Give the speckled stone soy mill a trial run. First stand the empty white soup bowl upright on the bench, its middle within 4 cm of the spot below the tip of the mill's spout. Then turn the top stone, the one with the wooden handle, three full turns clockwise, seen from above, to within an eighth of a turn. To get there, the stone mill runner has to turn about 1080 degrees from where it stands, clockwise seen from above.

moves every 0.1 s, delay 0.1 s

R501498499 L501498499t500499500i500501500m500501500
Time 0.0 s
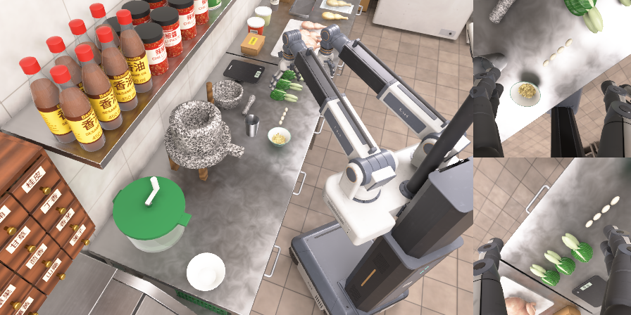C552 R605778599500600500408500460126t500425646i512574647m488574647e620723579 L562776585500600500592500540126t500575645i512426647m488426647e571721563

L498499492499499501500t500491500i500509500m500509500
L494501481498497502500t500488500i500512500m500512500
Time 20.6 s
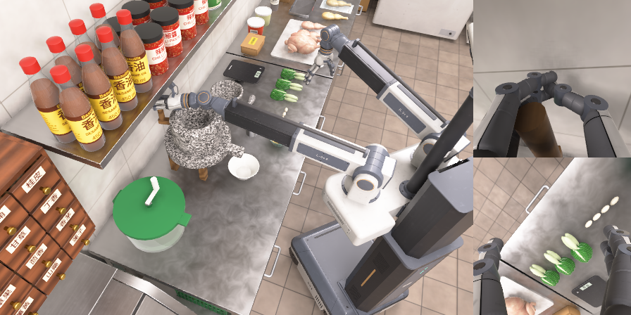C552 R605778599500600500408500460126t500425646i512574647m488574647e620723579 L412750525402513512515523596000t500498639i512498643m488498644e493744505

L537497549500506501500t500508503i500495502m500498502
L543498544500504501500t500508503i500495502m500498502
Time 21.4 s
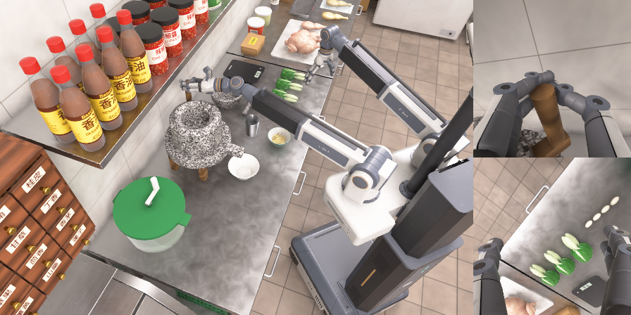C552 R605778599500600500408500460126t500425646i512574647m488574647e620723579 L447750552403512521523524594000t500499639i512496644m488497645e523744522

L560499488500494500500t500479486i500519490m500522488
L557499478501493500500
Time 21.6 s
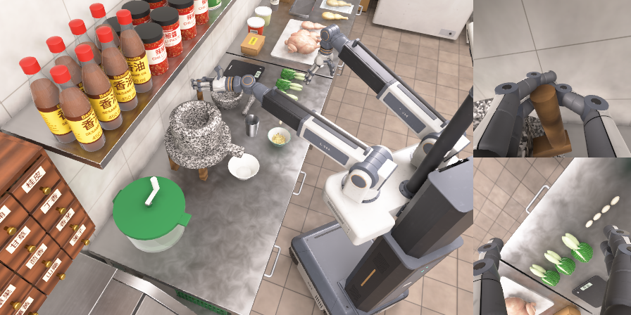C552 R605778599500600500408500460126t500425646i512574647m488574647e620723579 L461750551402512517520524595000t500498639i512497644m488498645e539744522

L544498477501493500500
L524498484t500478485
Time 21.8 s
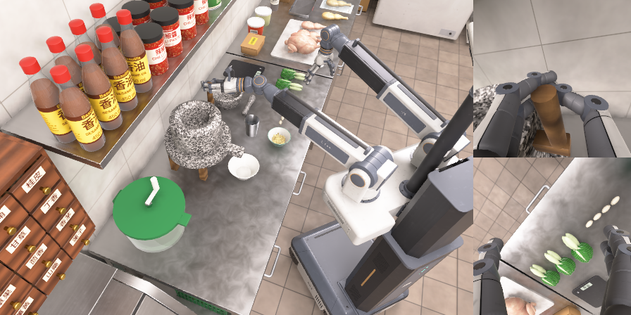C552 R605778599500600500408500460126t500425646i512574647m488574647e620723579 L469750548402513514516523596000t500498640i512498644m488499645e544744521

Li500518489
R501499500
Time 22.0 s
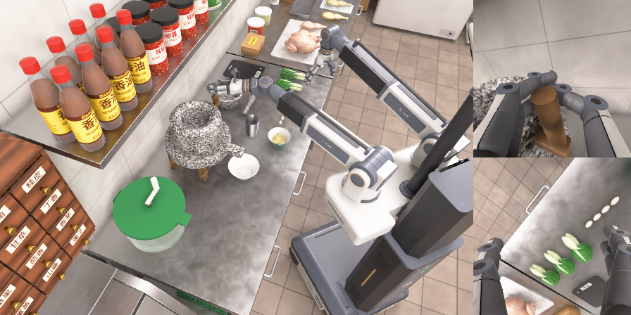C552 R605778599500600500408500460126t500425646i512574647m488574647e620723579 L473750546401512512514523596000t500498640i512498644m488500645e550744520

hold
L509498489500498500500t500478484
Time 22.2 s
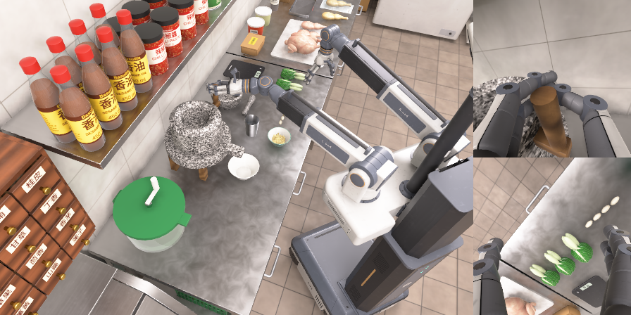C552 R605778599500600500408500460126t500425646i512574647m488574647e621723579 L473750546401512511514523596000t500497640i512498644m488500645e550744520

L524499473500494500500
L534498457500491500500t500477484m500520489
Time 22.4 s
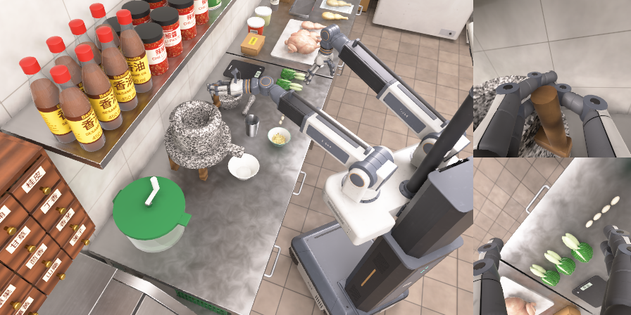C552 R605778599500600500408500460126t500425646i512574647m488574647e621723579 L476750543401513508511523597000t500498640i512498644m488500645e553744518

L533498448500490500500t500478485m500521487
L524498444500489500500
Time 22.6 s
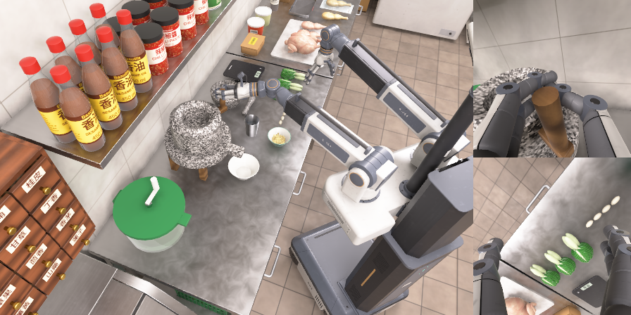C552 R605778599500600500408500460126t500425646i512574647m488574647e621723579 L481750535401512503506523597000t500497640i512498644m488500645e557744515

L516499444500488500500
L508498443500488500500
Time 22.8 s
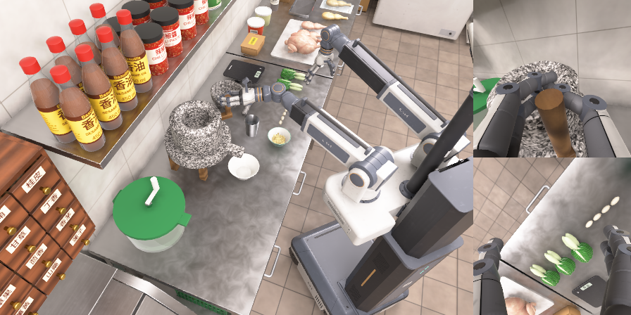C552 R605778599500600500408500460126t500425646i512574647m488574647e621723579 L486750521401513493496523597000t500497640i512498644m488500645e563744506

L501498442500488500500
L494498441500488500500
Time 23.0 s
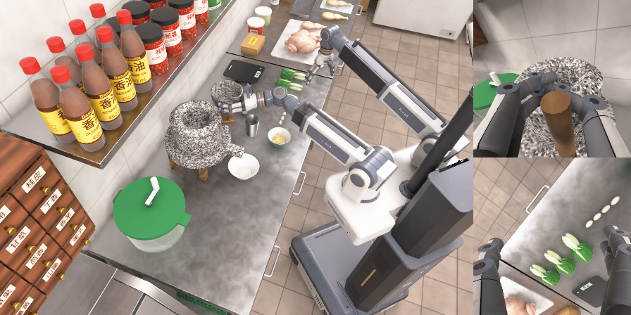C552 R605778599500600500408500460126t500425646i512574647m488574647e621723579 L486750513402513487490523597000t500497640i512498644m488500645e564744504

L488499442500488500500
L481499444500489500500t500483489i500514492m500518490
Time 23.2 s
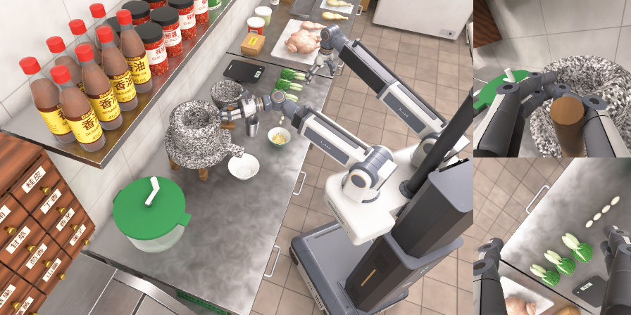C552 R605778599500600500408500460126t500425646i512574647m488574647e621723579 L484750499404513477480523595000t500497640i512498644m488500645e561744496

R500498498 L473499447500490500500t500489493i500509495m500513493
L467499451500491500500t500494497i500504498m500508496
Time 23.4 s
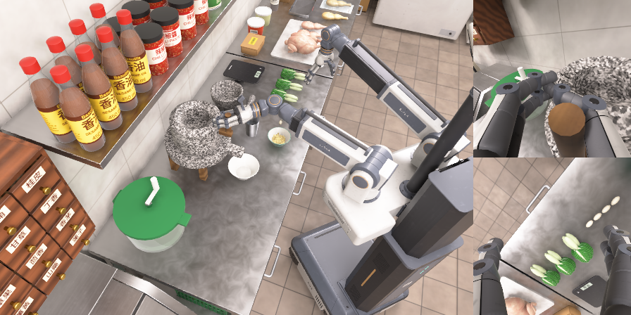C552 R605778599500600500408500460126t500425646i512574647m488574647e621723579 L479750489405513470473523594000t500497640i512498644m488500645e556744491

L462499455500493500500t500500499i500499500m500503499
L457499460500495500500t500506503i500496502m500498501
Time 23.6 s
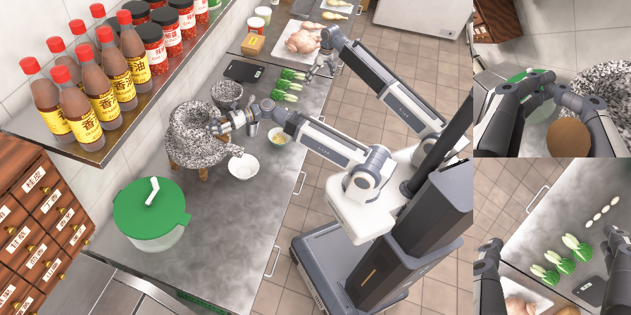C552 R605778599500600500408500460126t500425646i512574647m488574647e620723579 L471750480407513465468523592000t500498641i512496645m488498646e549744488

L452499465500497500500t500506503i500496502
L447500474t500506502m500499500
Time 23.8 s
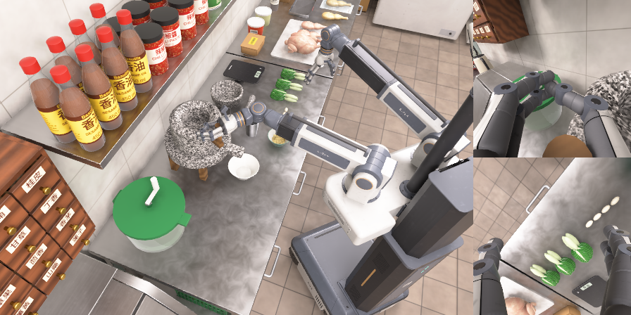C552 R605778599500600500408500460126t500425646i512574647m488574647e620723579 L463749473408512463466523591000t500500641i512494646m488497647e540744484

L442501485500501500500m500499500
L441500496500503500500
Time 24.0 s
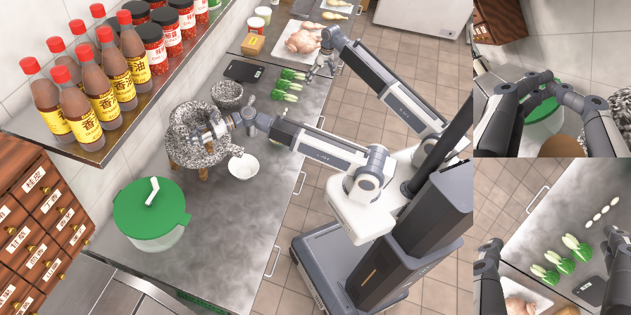C552 R605778599500600500408500460126t500425646i512574647m488574647e620723579 L454750470408513463466523591000t500501641i512493646m488497646e535744482

L441499504500505500500
L444499513500507501500i500499500
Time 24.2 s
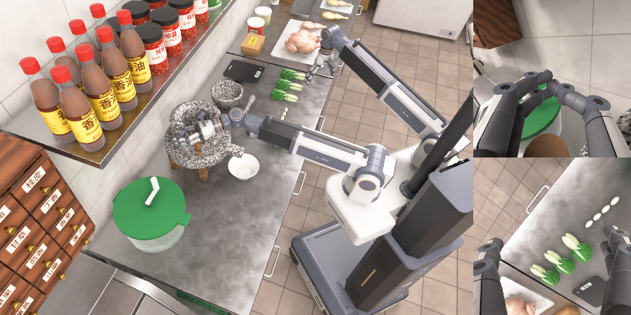C552 R605778599500600500408500460126t500425646i512574647m488574647e620723579 L440750471407513467470523593000t500502641i512492647m488497646e520744481

L447499520500508501500t500504502m500498501
L451499528500510500500
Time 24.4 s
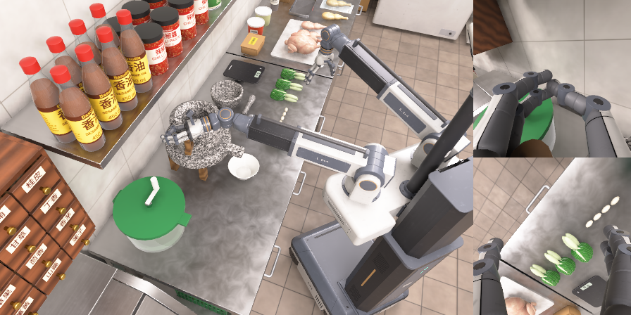C552 R605778599500600500408500460126t500425646i512574647m488574647e620723579 L429749474405512472475523594000t500502641i512492647m488497646e511744482

L456500537500511500500
L463499545500511500500i500501500
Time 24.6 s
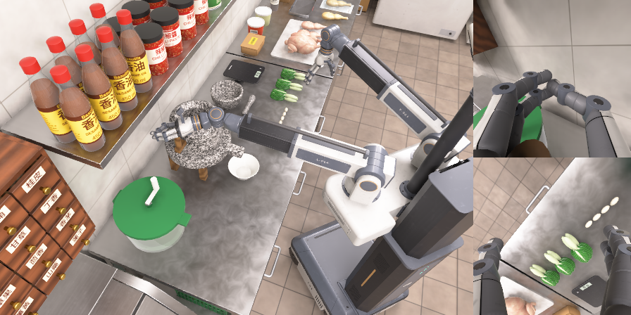C552 R605778599500600500408500460126t500425646i512574647m488574647e620723579 L420750480403512480483523596000t500503642i512492647m488496647e502744484

R501500501 L471499553500511500500
L479499559500511500500t500496498i500505498m500505498
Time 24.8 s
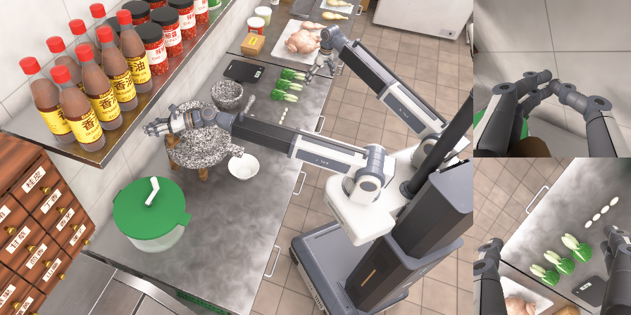C552 R605778598500600500408500460126t500425646i512574647m488574647e620723579 L413750489401512488492523597000t500505643i512492647m488494647e497744487

L486499561500511500500t500484491i500514493m500516492
L494498561500510500500t500474482i500522487m500525485
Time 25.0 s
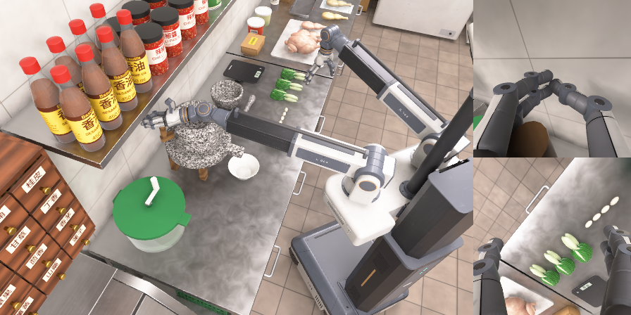C552 R605778599500600500408500460126t500425646i512574647m488574647e620723579 L410750498401513495498523597000t500503642i512494646m488495647e495744490

L501498560500510501500t500477484m500522486
L509498561500509501500t500486491i500513493m500515492
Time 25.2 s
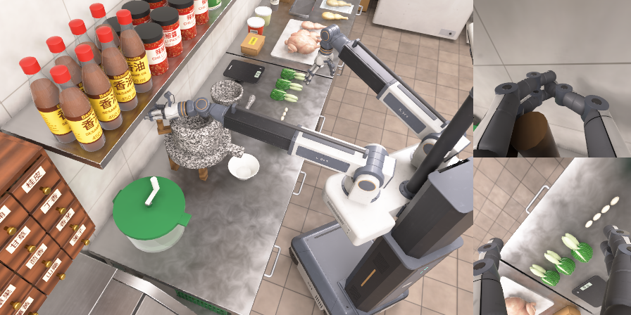C552 R605778599500600500408500460126t500425646i512574647m488574647e620723579 L408750512401512505507523597000t500497639i512498644m488499644e492744499

L517498559500508500500t500493496i500507497m500510496
L525497557500508500500t500499499i500502500m500505499
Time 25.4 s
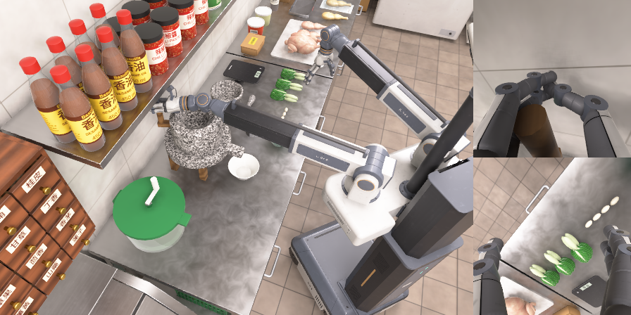C552 R605778599500600500408500460126t500425646i512574647m488574647e620723579 L410750521401512509512523597000t500498639i512498644m488499645e492744502

L531497553500507500500t500504502i500497502m500500501
L538497548500506500500t500507503i500495502m500498502
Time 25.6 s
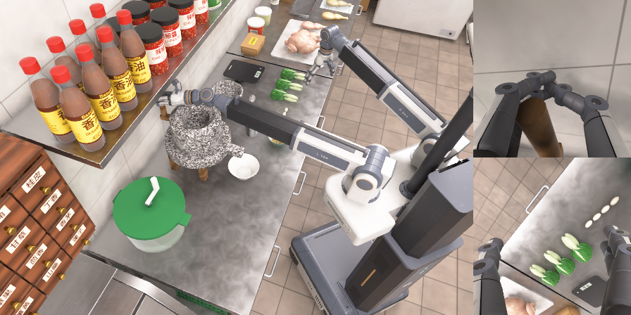C552 R605778599500600500408500460126t500425646i512574647m488574647e620723579 L416750534402512516518523595000t500499640i512496645m488497646e498744511

L544497544500504500500t500507503
L550497537500503500500t500506502
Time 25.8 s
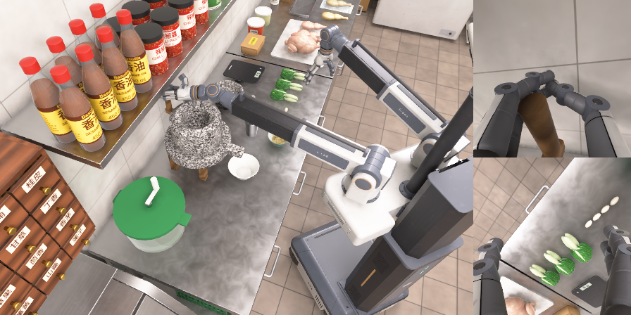C552 R604778599500600500408500460126t500425646i512574647m488574647e620723579 L422750540403513519521524595000t500501641i512494646m488494648e501744514

L555497530t500503501m500503498
L558498522t500489495i500509496m500514493
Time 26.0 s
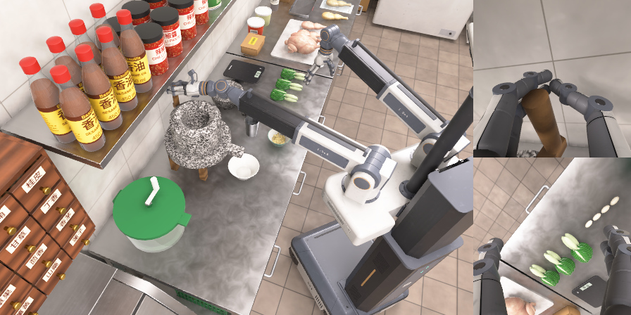C552 R605778599500600500408500460126t500425646i512574647m488574647e620723579 L434750548403513521523524594000t500506642i512491647m488491649e513744520

L560498515500498500500t500477487i500519490m500524487
L561498507500497500500t500473481i500524486m500528483
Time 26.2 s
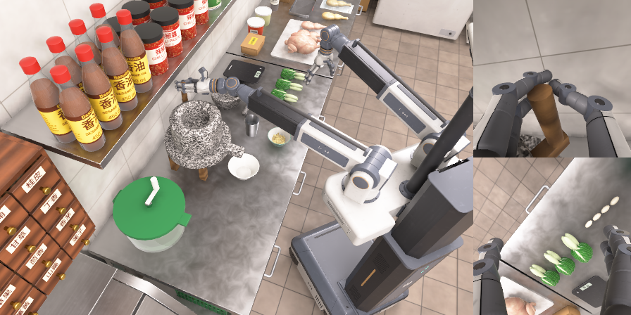C552 R605778599500600500408500460126t500425646i512574647m488574647e620723579 L442750551403513521523524594000t500501641i512493646m488494647e518744522

L562499498500496501500t500478485m500525486
L560499486500494501500i500519489m500522487
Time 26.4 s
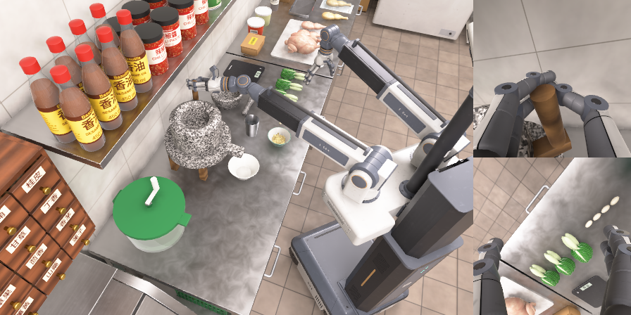C552 R605778599500600500408500460126t500425646i512574647m488574647e620723579 L457750552402512518521524595000t500498639i512498644m488499645e535744523

R502498499 L557498477501493500500t500479486i500517490m500521488
L543498476501493500500t500478485
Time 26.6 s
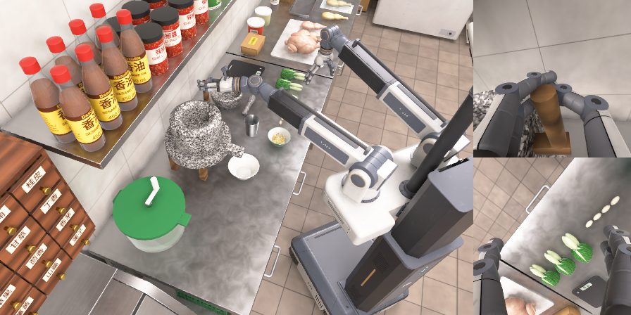C552 R605778599500600500408500460126t500425646i512574647m488574647e620723579 L468750549402512514517524596000t500498640i512498643m488500645e545744521

L523498484
Lt500478485i500518489
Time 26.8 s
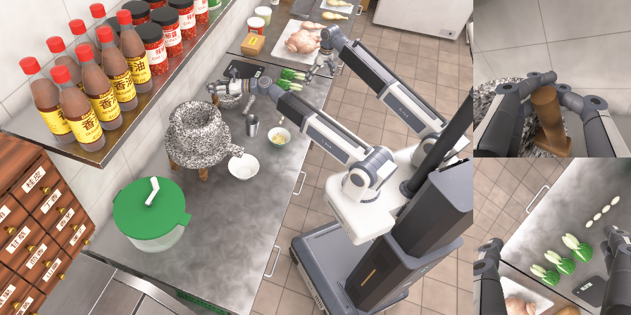C552 R605778599500600500408500460126t500425646i512574647m488574647e621723579 L473750545401512511514523596000t500497640i512498644m488499645e549744520

L501499497
Lt500479486m500522487
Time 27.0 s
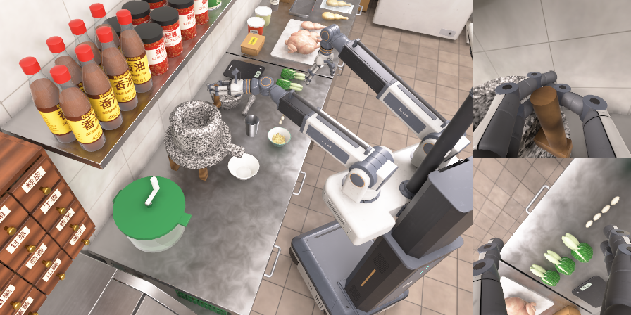C552 R605778599500600500408500460126t500425646i512574647m488574647e620723579 L473750545401512511513523596000t500497640i512498643m488499645e551744519

L509498489500498500500i500518490
L524498473500495500500
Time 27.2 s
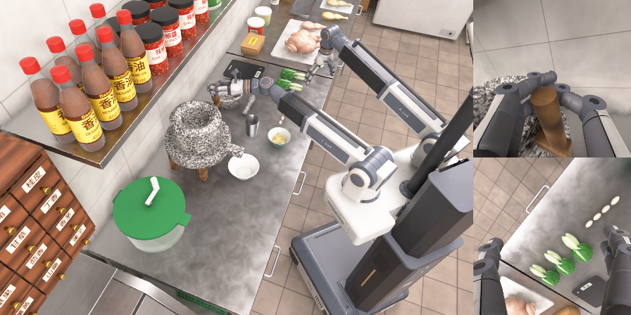C552 R605778599500600500408500460126t500425646i512574647m488574647e620723579 L474750544401512510512523596000t500497640i512498643m488500645e551744519

L533498457500491500500t500478485
L531498446500489500500
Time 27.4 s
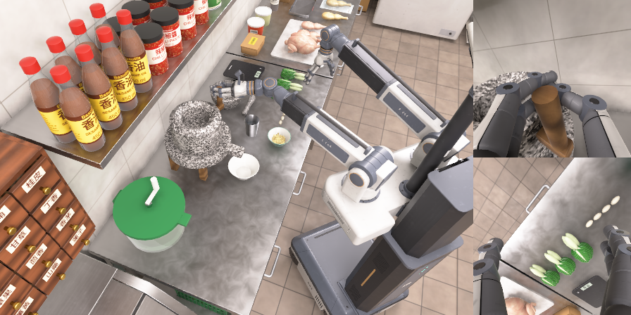C552 R605778600500600500408500460126t500425646i512574647m488574647e620723579 L479750539401512506509523597000t500497641i512498644m488500645e554744517

L522498444500489500500i500518489
L515499443500488500500
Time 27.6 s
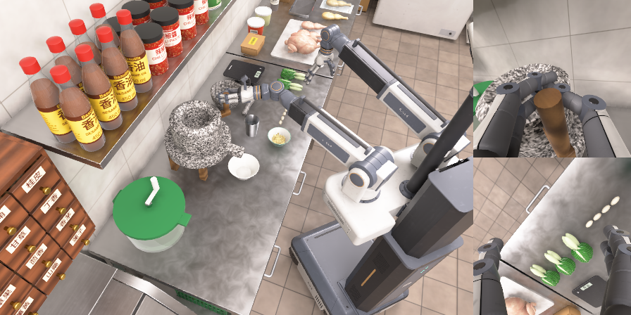C552 R605778599500600500408500460126t500425646i512574647m488574647e620723579 L485750526401512496499524597000t500497641i512498644m488500645e562744509

L507499443500488500500
R501498499 L500498441500488500500
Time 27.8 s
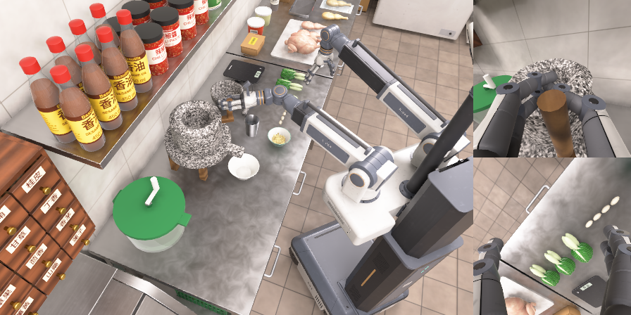C552 R605778599500600500408500460126t500425646i512574647m488574647e620723579 L486750514401512488491524597000t500497641i512498644m488500645e564745503

L492498442500488500500
L486498443500488500500
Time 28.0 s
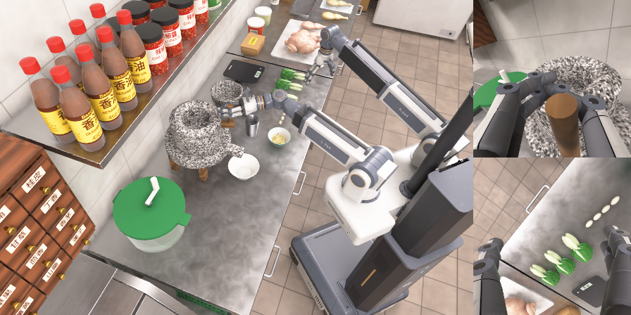C552 R605778599500600500408500460126t500425646i512574647m488574647e620723579 L485750503403512480483523596000t500497640i512498644m488500645e562745498

L480498445500489500500t500483489i500514492m500517490
L473499447500490500500t500489493i500509495m500512493
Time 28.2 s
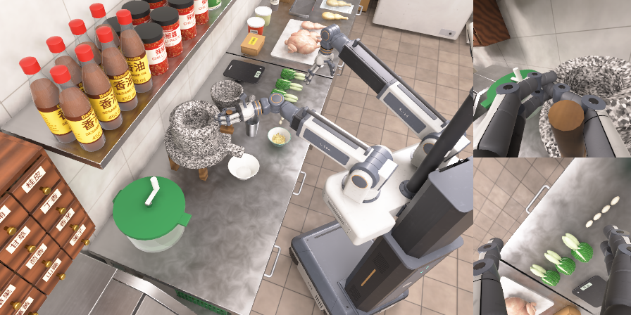C552 R605778599500600500408500460126t500425646i512574647m488574647e620723579 L482750495404512474477523595000t500496640i512498644m488500645e561745495

L466499451500492500500t500494496i500505497m500508496
L461499456500494500500t500500499i500501500m500503499
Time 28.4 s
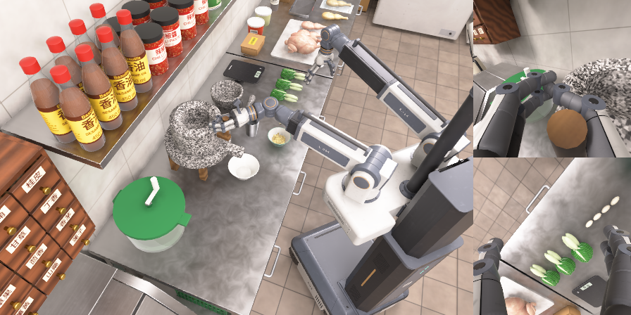C552 R605778599500600500408500460126t500425646i512574647m488574647e620723579 L476750485406512468471523593000t500497641i512497644m488500645e556744491

L456499461500495500500t500506503i500496502m500498501
L451499467t500506503i500496502m500498501
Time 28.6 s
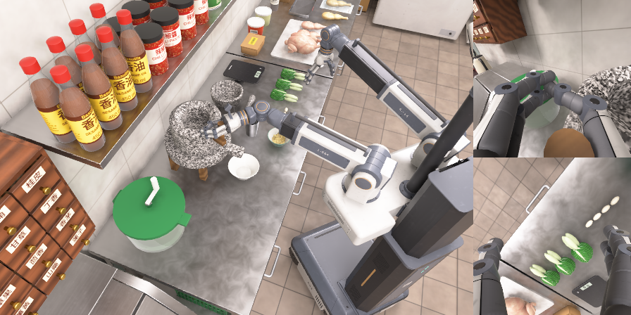C552 R605778599500600500408500460126t500425646i512574647m488574647e620723579 L468750478408512464467524591000t500498641i512496645m488499646e548744487

L445500476t500506502
L441501487500501500500m500499501
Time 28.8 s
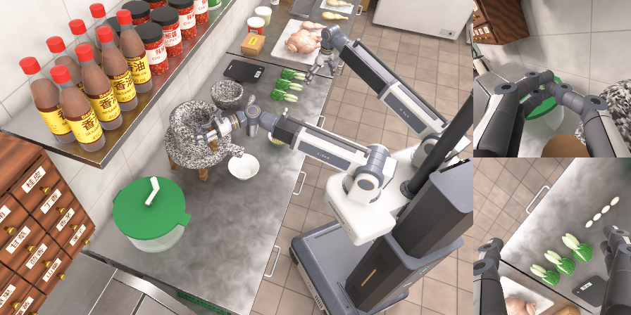C552 R605778599499600500408500460126t500425646i512574647m488574647e620723579 L459749471408512463466523591000t500499641i512494646m488497647e539744483

L441500497500503500500m500499500
L442499506500505500500t500505502m500498500
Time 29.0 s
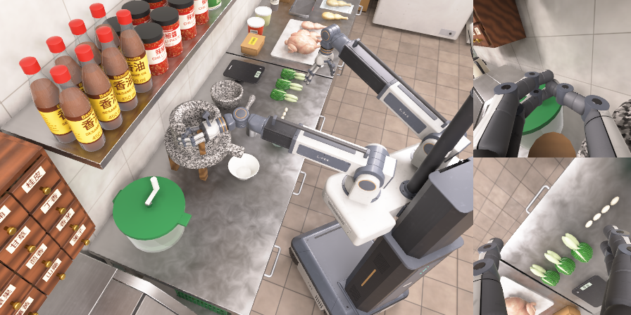C552 R605778599500600500408500460126t500425646i512574647m488574647e620723579 L447750469407512464467523592000t500501641i512494646m488498647e529744481

L445499514500507500500
L448499522500509500500i500499500
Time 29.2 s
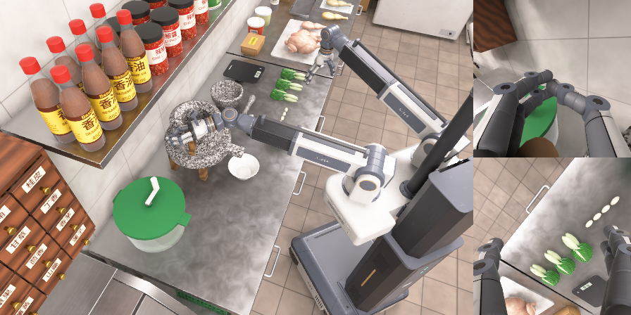C552 R605778599500600500408500460126t500425646i512574647m488574647e620723579 L436750472406512468471523593000t500501641i512493647m488498646e519744481

L452499530500511500500m500498501
L458499539500511500500
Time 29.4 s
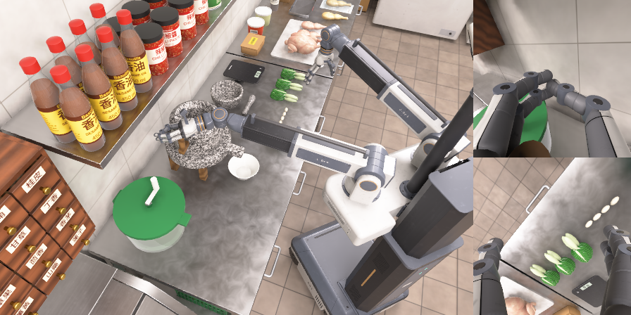C552 R605778599500600500408500460126t500425646i512574647m488574647e620723579 L425750476404512474478523595000t500501641i512492647m488497646e509744482

L465499547500511500500t500505502
L473499554500512500500
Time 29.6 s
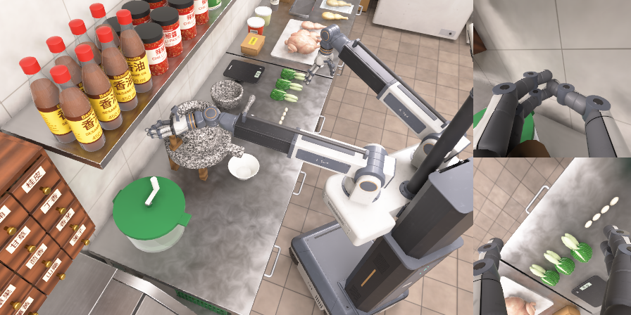C552 R605777598500600500408500460126t500425646i512574647m488574647e620723579 L415750485402512485488524596000t500502641i512492647m488496647e498744486

R501500501 L481499559500511500500i500501499
L488498560500510500500t500496498i500505498m500505498
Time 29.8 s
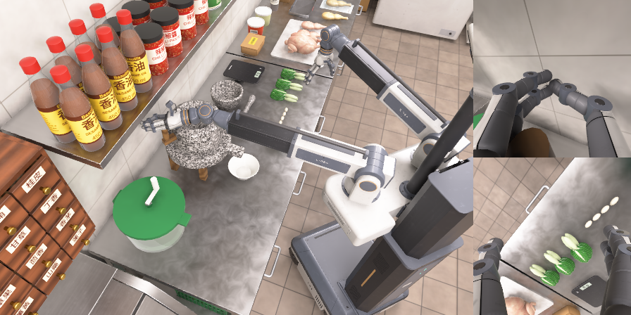C552 R605778599500600500408500460126t500425646i512574647m488574647e620723579 L411750493401513492495523597000t500505642i512492647m488494647e496744488

L496498562500510501500t500483490i500514493m500516492
R502499500 L503498561500510501500t500473482i500522488m500525485
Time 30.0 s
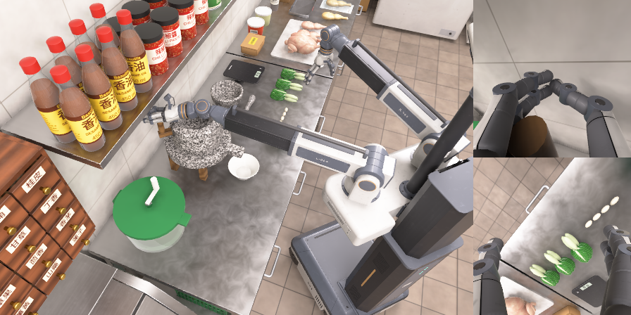C552 R605778599500600500408500460126t500425646i512574647m488574647e620723579 L408750505401513500503524597000t500504642i512494645m488495647e493744494

L511498561500509500500t500477484i500519489m500522486
L519497558500508500500t500486491i500513493m500515491
